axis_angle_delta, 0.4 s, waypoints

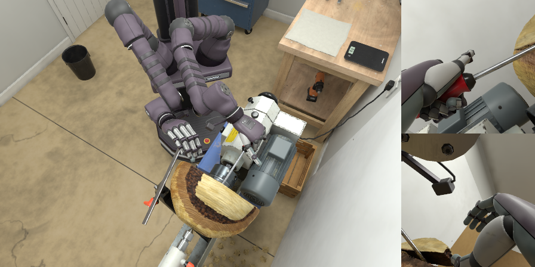R 771 -110 1302, 94 22 -26, 21 24 95, 58, tips 15 5 140, 21 79 140, 4 78 140, -12 79 136, -27 82 120. L 770 98 1194, 34 18 -92, -73 -57 -38, 0, tips 70 -110 88, 21 -23 66, 5 -26 57, -11 -26 54, -26 -31 68. Camera 1102 -148 2053, -47 9 -88, 24 97 -3

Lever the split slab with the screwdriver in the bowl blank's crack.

right position: 0.0 0.0 0.0; gripper: 5.8; thumb: 0.0 0.0 -0.1; index: 0.0 0.0 0.0; middle: 0.0 0.0 0.0; ring: 0.0 0.1 0.0; little: 0.0 0.0 0.0
left position: 0.8 0.1 3.2; rotation: 0.69 0.71 -0.15 8.3; thumb: 0.1 0.1 0.0; index: 0.1 -0.3 -0.2; middle: 0.0 -0.3 0.0; ring: 0.0 -0.1 -0.3; little: 0.0 -0.1 -0.2
